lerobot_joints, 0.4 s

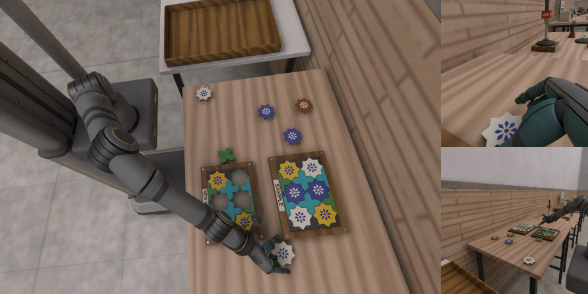R joints 66 70 28 60 -11 -3 42, 556 -488 884, 76 10 -65, 13 -99 0, 55, tips 13 -7 104, 12 84 105, 6 37 62. Torso joints 561. Base. Camera 445 -450 1586, -4 41 -91, 99 -9 -8
{"j1.pos": 65.5, "j2.pos": 70.5, "j3.pos": 28.4, "j4.pos": 59.9, "j5.pos": -10.8, "j6.pos": -2.6, "j7.pos": 41.9, "grip.pos": 68, "thumb_x.pos": 12.6, "thumb_y.pos": -7.1, "thumb_z.pos": 104.3, "index_x.pos": 12.2, "index_y.pos": 84.4, "index_z.pos": 105.3, "middle_x.pos": 5.7, "middle_y.pos": 36.8, "middle_z.pos": 61.7, "t1.pos": 561.4, "forward.pos": 0.0, "left.pos": 0.0, "turn_left.pos": 0.0}

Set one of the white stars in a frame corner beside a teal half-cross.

{"j1.pos": 65.6, "j2.pos": 71.4, "j3.pos": 28.9, "j4.pos": 59.3, "j5.pos": -11.1, "j6.pos": -2.9, "j7.pos": 41.6, "grip.pos": 68, "thumb_x.pos": 12.6, "thumb_y.pos": -7.1, "thumb_z.pos": 104.5, "index_x.pos": 12.2, "index_y.pos": 85.8, "index_z.pos": 105.2, "middle_x.pos": 5.7, "middle_y.pos": 36.8, "middle_z.pos": 61.5, "t1.pos": 561.4, "forward.pos": 0.0, "left.pos": 0.0, "turn_left.pos": 0.0}
